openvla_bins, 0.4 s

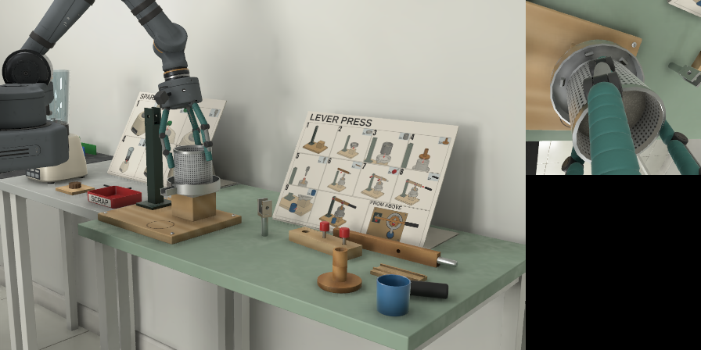R -170 -36 1644, 19 98 4, 94 -19 28, 97. Base. Camera 484, 0 -98 -22

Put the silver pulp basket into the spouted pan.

128 134 129 128 128 128 174 128 128 128
